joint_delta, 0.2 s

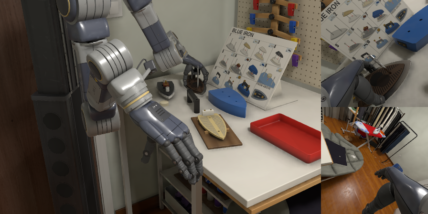R joints 41 4 19 127 22 -100 -31, 302 -420 1040, 0 0 -100, 94 -34 0, 96, tips 15 -12 123, 21 106 124, 4 106 125, -13 107 122, -28 104 102. L joints 31 27 69 73 12 -77 -83, 280 582 848, 0 0 -100, -95 -32 0, 78, tips 15 0 125, 23 -94 126, 6 -94 126, -10 -40 66, -22 -39 59. Torso joints 717. Base. Camera 394 -1030 1441, -16 90 -41, 99 16 -4

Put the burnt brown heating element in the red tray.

L500500500500500500500501t500501500i501502500m500499500r500501500l501500501
